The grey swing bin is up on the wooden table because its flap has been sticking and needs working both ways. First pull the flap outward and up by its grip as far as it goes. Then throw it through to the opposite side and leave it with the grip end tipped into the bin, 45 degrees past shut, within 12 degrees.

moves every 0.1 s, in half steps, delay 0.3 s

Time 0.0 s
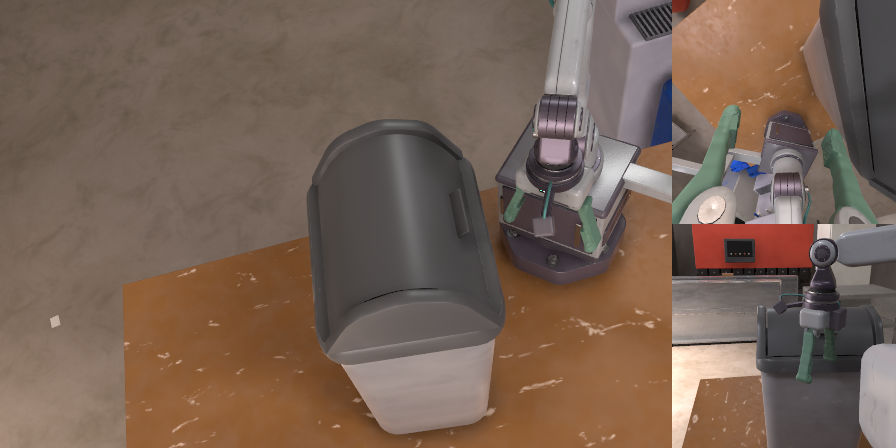C553 R529739406501600501416500554100

hold
R490492503496508506500
R476478505491520515500
R465466510485532525500
R457458513480540531500
R455456513478544535500
R455458513480546535500
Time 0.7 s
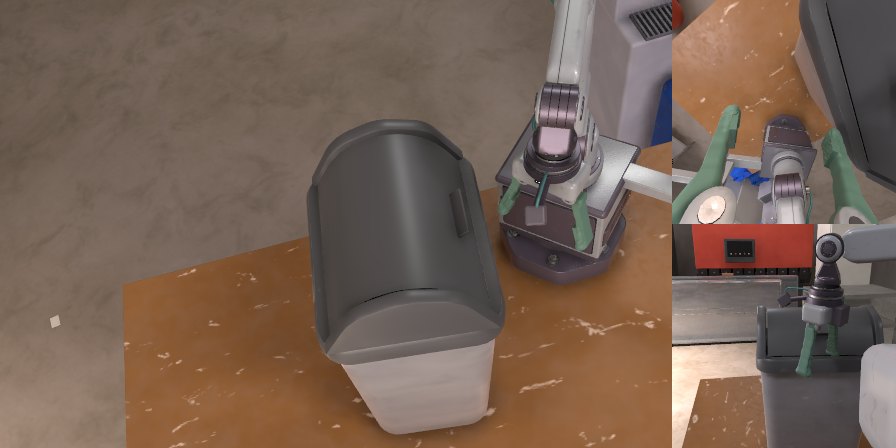C553 R525736407493600496422497562100

R455462513480546535500
R457466511478544535500
R462474508478544535500
R468482508478546535500
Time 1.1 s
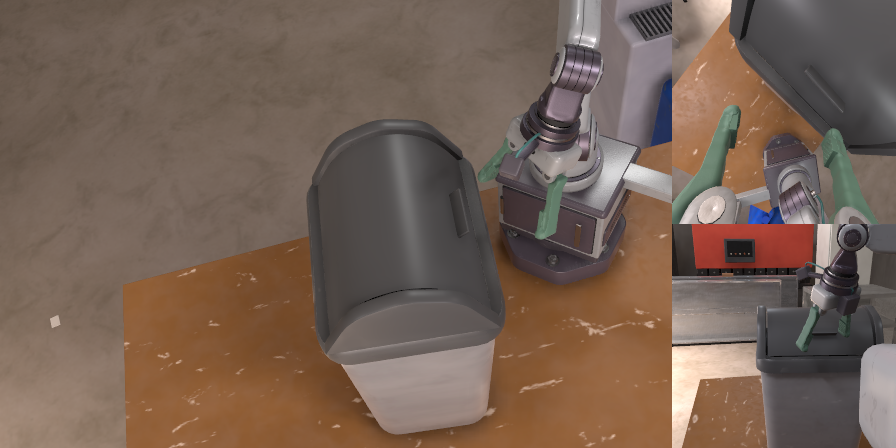C553 R517728409468594489444491583100

R478490505482540531500
R490494503487528523500
R498498500491516513500
R500500500496508504500
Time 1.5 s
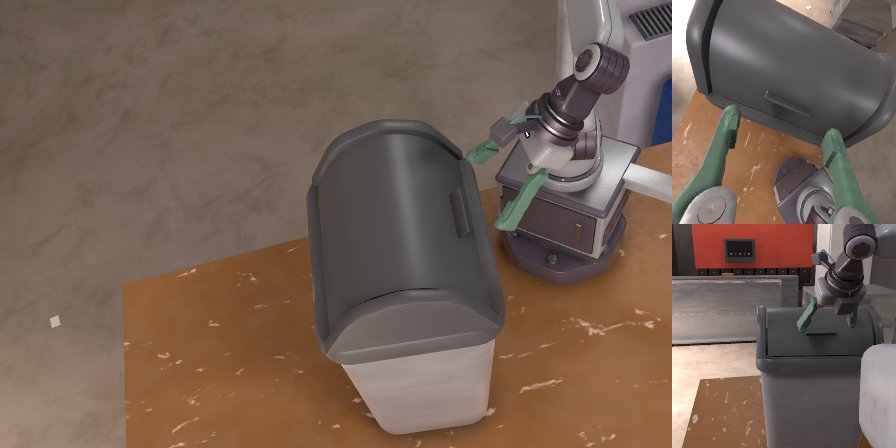C553 R508722412438578491481496598100

hold
R500500500500500500500
hold
R486512499
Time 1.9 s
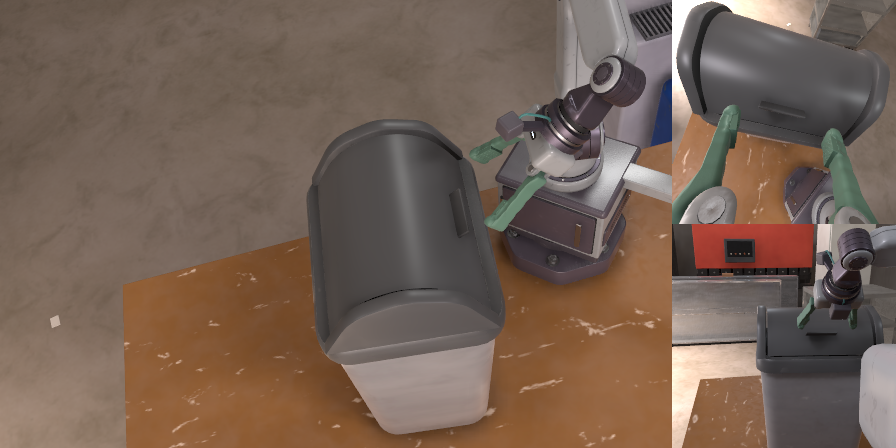C553 R507721412431572494492500600100

R464530496500504500500
R458536495
R466530496500502500470
R478520497
R490510499
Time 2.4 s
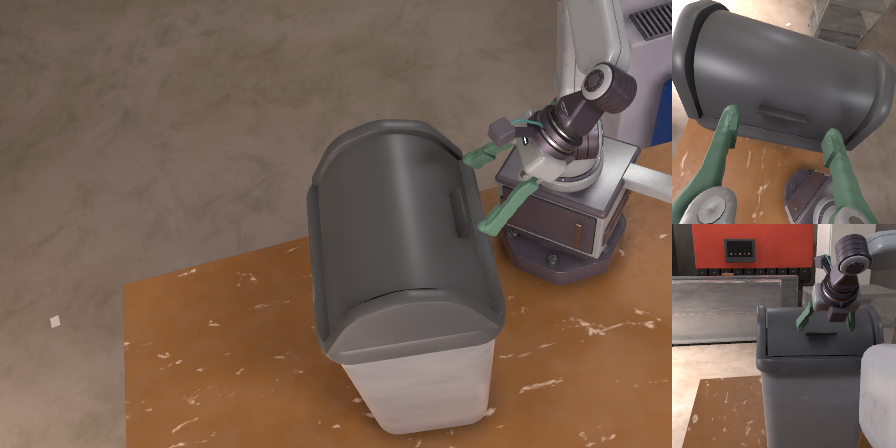C553 R505723411431572494492500600100

hold
hold
R502484502
R506466502500500500493
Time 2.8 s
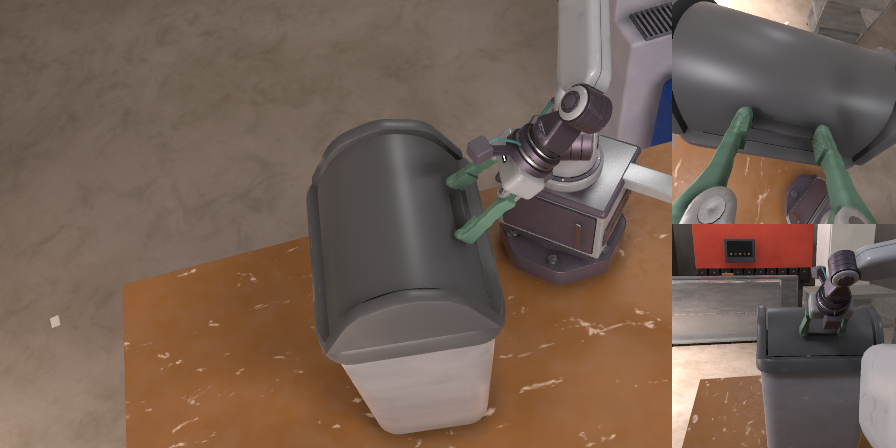C553 R498729411431572496494500600075

R504446502
R498432502
R488426501
R478428501
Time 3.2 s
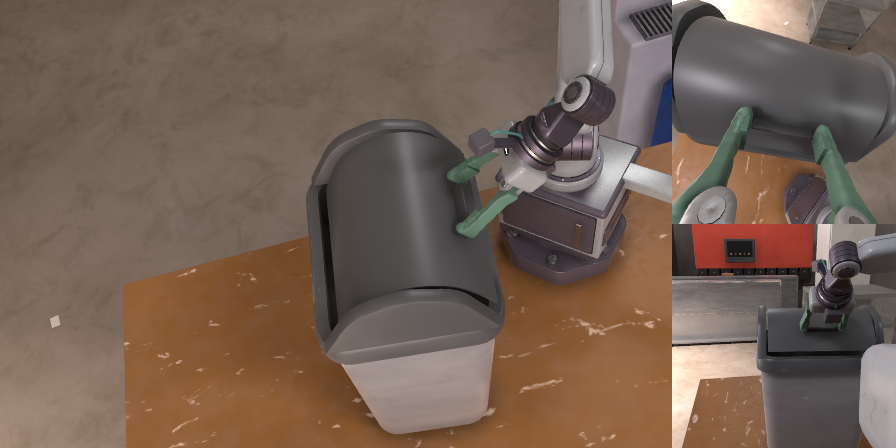C553 R499724411431572496494500600075

R470438500
R466452500
R472466500
R480480501
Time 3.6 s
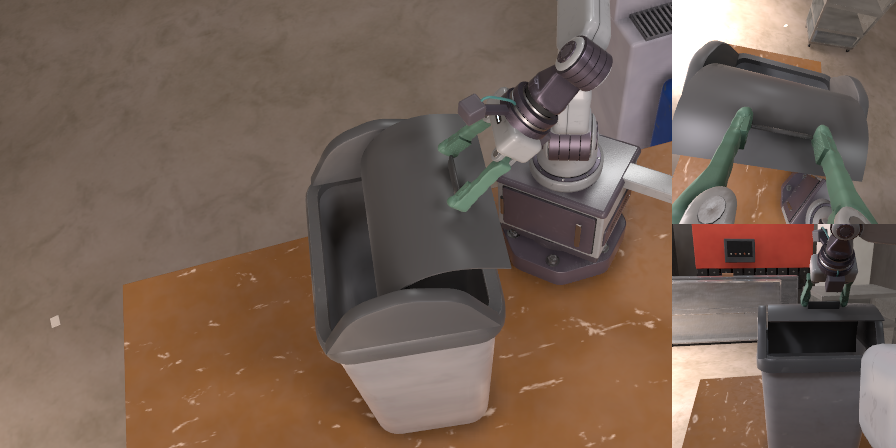C553 R496709410431573496494499600075

R490490501
R496496500500502502504
hold
hold
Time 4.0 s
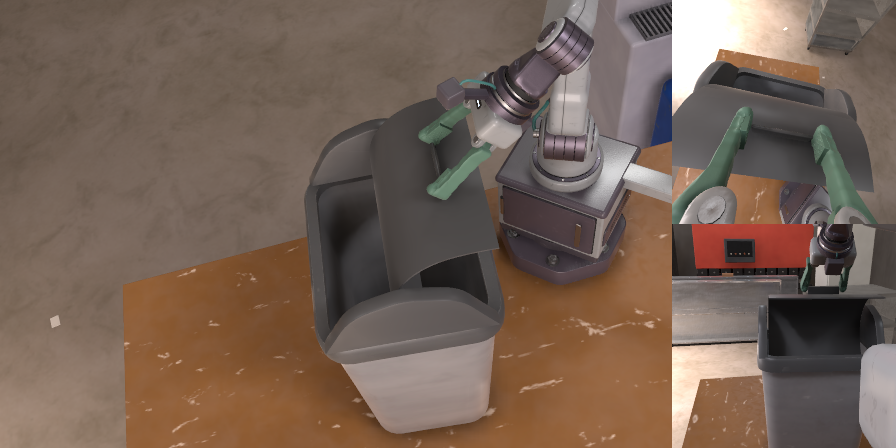C553 R491703410431572496493500600075

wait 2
R512510501
R524524503
R532548502
R532568502500500498500
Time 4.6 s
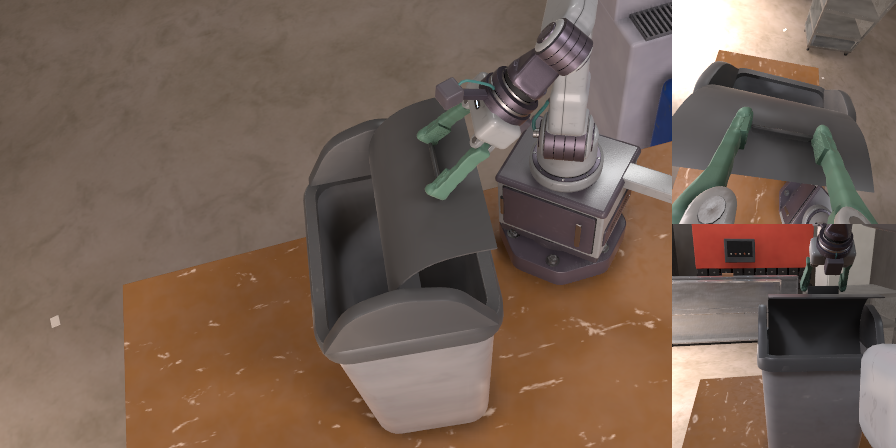C553 R491703410430572496494500600074

R526580500
R516582499
R500582498
R488580497
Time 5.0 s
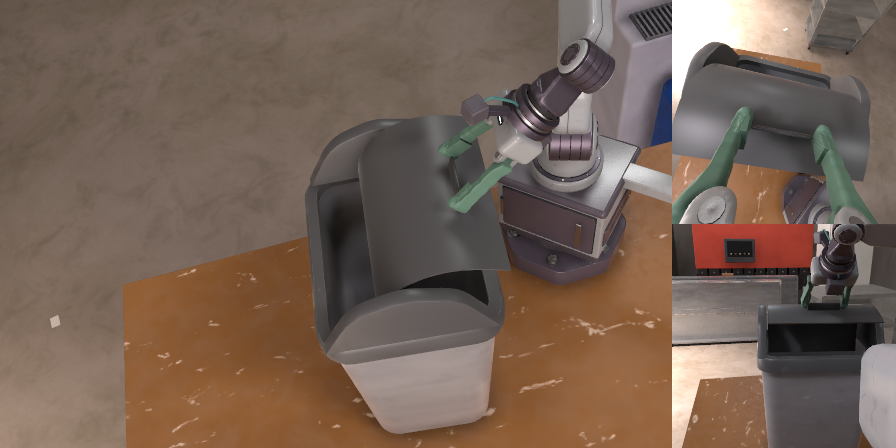C553 R498714411430571495494501600075

R474576498
R462570498
R456556499
R456542499
